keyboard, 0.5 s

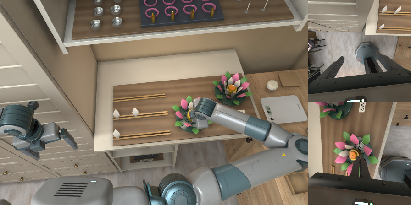R 163 1026 502, -3 95 31, 9 31 -95, 4. L -397 798 268, 0 100 0, 97 0 26, 128. Base. Camera 1120, -4 86 50, 100 4 0

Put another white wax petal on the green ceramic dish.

R> a2
